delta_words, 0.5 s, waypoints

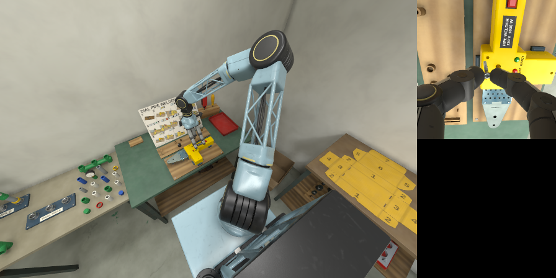R -116 742 643, 5 100 -7, 54 -9 -84, 5, tips 0 -15 176, 30 113 167, 0 14 178, -30 115 165. Base. Camera 876, 0 77 64, 100 0 0

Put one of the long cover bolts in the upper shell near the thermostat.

R down 11 near 10 tipnear 1 close 5t500503499i500505495m500496499r500504496
